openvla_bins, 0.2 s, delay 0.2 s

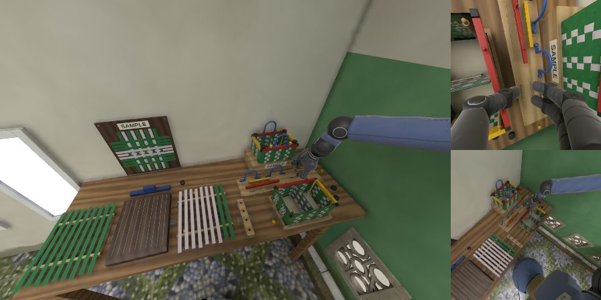R 411 115 857, -2 51 86, 2 -86 51, 20, tips 0 -22 176, 15 21 178, -15 21 178. Base. Camera 826, -1 -76 -65

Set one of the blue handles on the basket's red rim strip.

113 120 153 134 119 117 34 128 128 128 128 128 128 128 128 128 128 128 128
